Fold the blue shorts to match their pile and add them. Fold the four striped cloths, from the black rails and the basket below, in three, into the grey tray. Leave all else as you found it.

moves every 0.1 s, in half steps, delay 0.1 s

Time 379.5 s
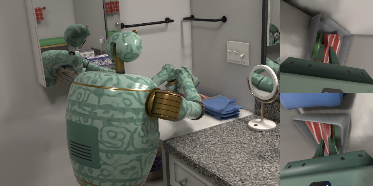C516 R566651725535576555430560461014e551635628 L547651759532574559570440539017e471638693

R495488496 L495488496
R495488496502500496500 L495486496501500498500
R495486496503500493504 L495486496502500494503
R494482493506500490500 L492480494506498490500
R493476491507498488503 L490474494508498486500
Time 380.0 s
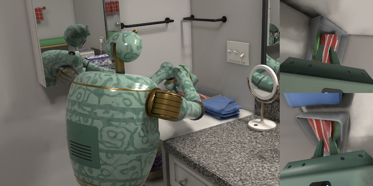C516 R564646724537574556433563462018e551635628 L546647758534573560568437538020e470639693

R493472491508498486500 L490472492507500483500
R493472491509500484500 L490472492507500483500
R494478493507500488500 L492478494505500489500
R496484494503498493500 L493484495503500493503
R498492495502500496500
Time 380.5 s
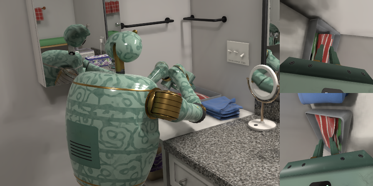C516 R563640722545565562441573466021e552638626 L543641756542564564559427535020e466645692

L498498499501500498500
L500498500
hold
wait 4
R500500500
hold
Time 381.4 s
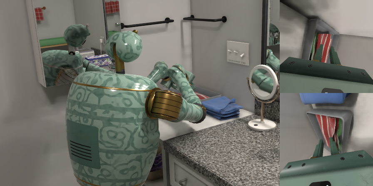C516 R563640722546564562442574466021e552638625 L543640756543563564558426534023e465646692

R501498498
hold
hold
R504496491501500498500 L509500493499502502497
R510492482500502494500 L521500487497504503495
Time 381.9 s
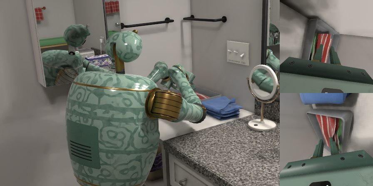C516 R563640722546564562442574466021e552638625 L543640756543563564558426534023e465646692

R516490476501506492500 L533498483494504504500
R518486473502506490500e516506487 L538498481491506505497
R522486468500508489500 L543500479489508506500
R523486466500508489500 L548500479489508506500
R522488468501506492500 L547504481489508506500
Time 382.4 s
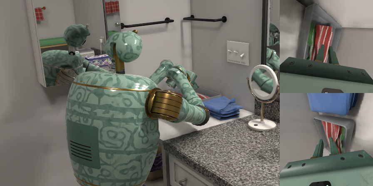C516 R567637715553559560447579470021e555640622 L552640752543569558563431536015e472639691

R520490472 L544512484491506507500
R517490475 L541520485491504507500
R516492476 L536524487491504507497
R511494483 L528522490493504506500
R509496489 L518520492497502503500
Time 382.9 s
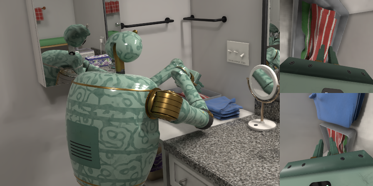C516 R573635708557557559449581471021e559643618 L564645748541577548569439539012e481626688

R505498493 L509518495497500501500
L502514496
R499498497 L498516495
L497520492
R501498498 L494514493
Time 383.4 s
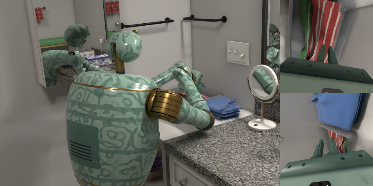C516 R574634706557557559449581471021e559644617 L567650746540579546570441540012e483624687

L488510493
L482504490
L479502487
L476500486
R499498497 L471500486
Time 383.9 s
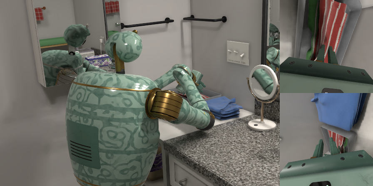C516 R574634706557557559449581471021e560644617 L563653744540579546570441540012e480632687

L475498487
L480494490
L484486491
L486478492
L490474494503500497500
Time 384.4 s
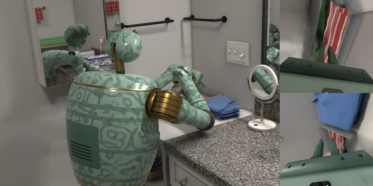C516 R574634706557557559449581471021e560644617 L557652741540579546570441540012e477640686

L492474494504500495500
L491474496505498493500
L491474496506498490500
L490474498509498489500
L490474498508498490500
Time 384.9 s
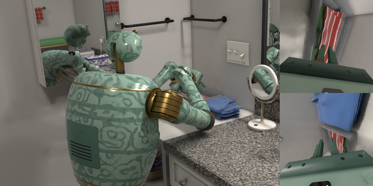C516 R574634706557557559449581471021e560644617 L555645739544575550567436538012e475643686

L490474498506498492500
L492476499506498492500
L494482500506498492500
L496486498504500495500
hold
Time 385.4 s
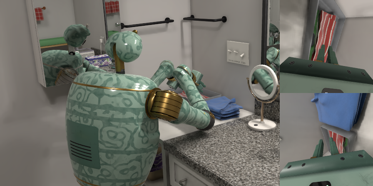C516 R574634706557557559449581471021e560644617 L553639739550567555560428534012e473646686

hold
hold
B497500499
B489502496
L497496497501500498500 B478504492
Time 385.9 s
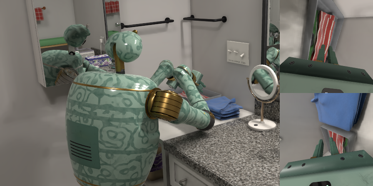C516 R574634706557557559449581471021e559644616 L553638739550567555560427534012e472646685

B466505489
B456507486
B448508482
B442509480
B438510479
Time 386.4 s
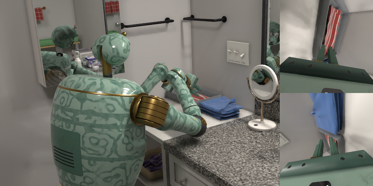C516 R565634687560557556447581474021e546644598 L545638721553566553561427531012e462646671

B437511479
B439511480
B443509481
B449508482
B457507485
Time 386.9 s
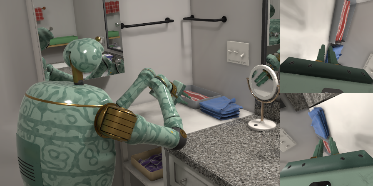C516 R546634656564557552446581478021e521644569 L529638691557566549563427526012e443646648

B467505489
B478503493
hold
hold
hold
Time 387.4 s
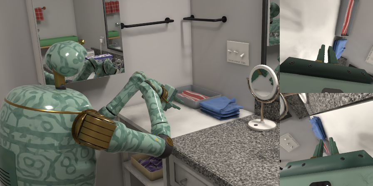C516 R537634641566557549445581480021e509644556 L521637678559566547564427523012e434646638

hold
hold
L481502499501500498503
L464510498499498497505
L445514497498498495500
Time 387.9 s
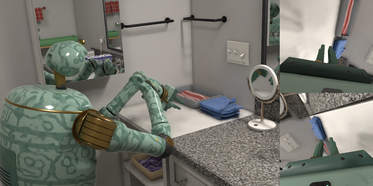C516 R538634642566557549445581480021e509644556 L520638678559566547564426523015e433648638

L432516496498498495504
L422522496498496495500
L419526497499496493503
L419528497499496493500
L418530499500498496505
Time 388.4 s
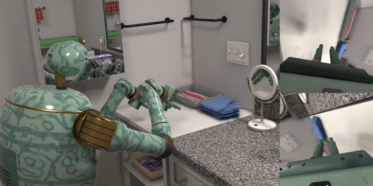C516 R538634642566557549445581480021e509644556 L502643677562563547559423526024e421662635

L416534498506506500500
L415536497514516508505
L415540497517520511500
L418544499517520511504
L429546499519522512500
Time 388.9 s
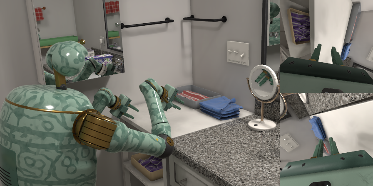C516 R538634642566557549445581480021e509644556 L479653676564560547562423514034e398674635

L446546499519522512503e403508505
L465546501521520513500e419502501
L478544502523516512503e433498500
L483546504524516510500e439496501
L485546505524516510503
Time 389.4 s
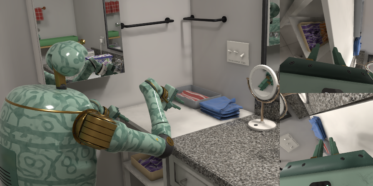C516 R538634642566557549445581480021e509644556 L466666677566559547571431487044e373676636

L488546502523514512500
L491548501523514512500
L493546501524514510500
L495542502522512509503
L496534498517510507500
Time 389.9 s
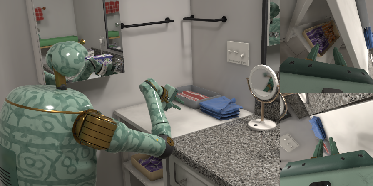C516 R538634642566557549445581480021e509644556 L464679678567555550574444463047e360673637

L498524499511508505500
L498512499506504502500
hold
hold
hold
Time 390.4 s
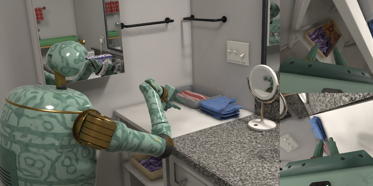C516 R538634642566557549445581480021e509644556 L463685678568553551574451453050e356672637

L500500500
L500506500e497498512
R499496497e502512510 L501514498e494500524
Re503518514 L500522500e495506528
Re503522519 L500526500e496510526
Re502524522 L500530500e496516524
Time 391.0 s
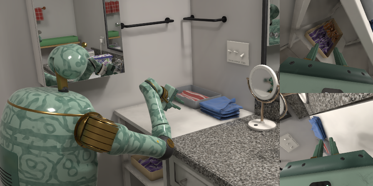C516 R538634642565557549445581480021e509646558 L463689678567553552574451454050e355673641

Re502528527 L500534500e496522524
Re500530530 L500536500e497526523
Re500530532 L500538500e498528521
Re499530534 L499538497e498528521
R501498498e498530536 L499536497e499530519
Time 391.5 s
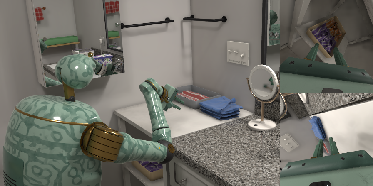C516 R538634642565557549445581480021e510654565 L463700678567553551574451454050e354679647

R501500498e497528533 L500534500e499528519
Re496524531 L500530500e501524518
R498500499e496520526 L500526500e500520515
R498500499e495516522 L499520497e499514513
Re496512516 L498514499e500508511
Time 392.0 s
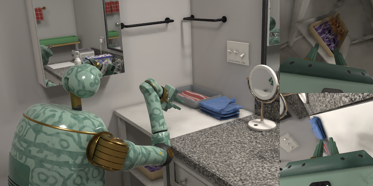C516 R538634642565557549445581480021e509662574 L463708678567553551574451454050e354686652

R500500500 L500508500e500502511
L500502500
L500498500
hold
hold
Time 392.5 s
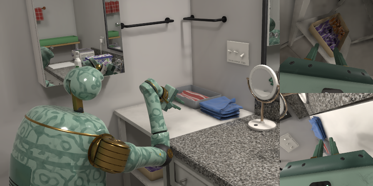C516 R538634642566557549445581480021e508663576 L463710678567553552574451453050e354687654

hold
Le499506493
Le500524470
Le503540447
Le507544436
Le513544432
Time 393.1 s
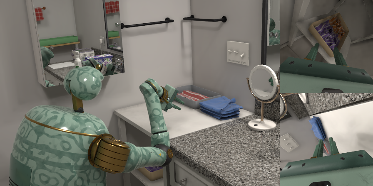C516 R538634642566557549445581480021e508663576 L463710678568553551574451453050e354692648

Le517544429
L497500501e514532445
hold
hold
hold
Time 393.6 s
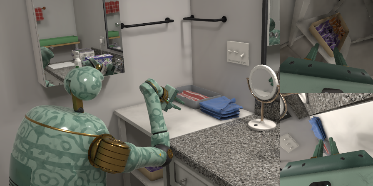C516 R538634642566557549445581480021e508663576 L463710678568553551574451453050e358700634

L505506504506502502500
L510512513508506506500
L513520521511510511500
L518524525514514512500
L521524528516516513500
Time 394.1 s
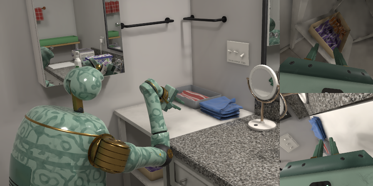C516 R538634642566557549445581480021e508663576 L465713681567553551574457448050e359699638

L522524531517516516500
L521522533518516518500
L521518533518516518497
L519514532514514519500
R499498497 L519512532511514520500
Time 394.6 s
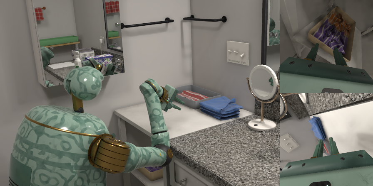C516 R538634642566557549445581480021e508663576 L471719690566555550570479432047e364695649

L517510531512514522500e529484534
L517510533512514524500e533484531
L517510531510514524500e533484531
L516508530510514524500
L513508527509514525500
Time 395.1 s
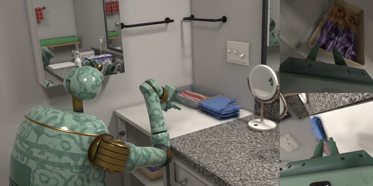C516 R538634642566557549445581480021e508663576 L476722699560563549562501422047e372691658

L512506522506512526497
L511506520505510524500
L510504517506510522500
L507502514504508517500
L505502509502506512500
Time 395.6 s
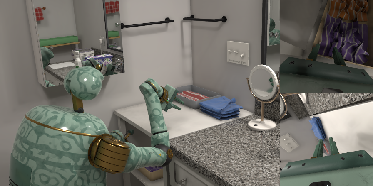C516 R538634642566557549445581480021e508663576 L480725706549573548551520416044e382686665

L501500503501504507500
L500498500
hold
hold
L501502503498498499500
